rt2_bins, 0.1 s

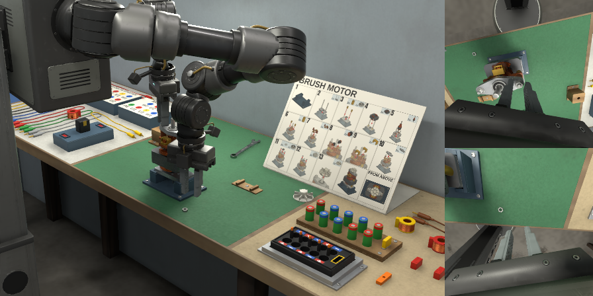R 301 -240 973, 0 0 -100, 43 -90 0, 25. L 372 -6 1072, 0 0 -100, 28 96 0, 22. Base. Camera -483 -1360 1678, 57 72 -40, 79 -61 1

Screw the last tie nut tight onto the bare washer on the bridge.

0 128 130 127 128 128 128 197 128 128 132 128 128 128 203 128 128 128
